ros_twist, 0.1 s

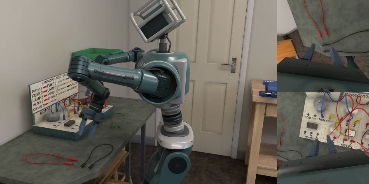R 458 -271 226, 41 6 -91, 13 -99 0, 26. L 382 113 137, 34 30 -89, -65 -61 -45, 50. Base. Camera 62 1368 701, 6 -96 -27, -100 -6 1

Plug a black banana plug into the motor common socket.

right_twist: {linear: {x: 0.000, y: 0.000, z: 0.000}, angular: {x: 0.00, y: 0.00, z: 0.00}}
right_gripper: {position: 0.026}
left_twist: {linear: {x: -0.070, y: 0.068, z: -0.050}, angular: {x: 0.89, y: 0.55, z: -0.81}}
left_gripper: {position: 0.050}
cmd_vel: {linear: {x: 0.000, y: 0.000}, angular: {z: 0.00}}
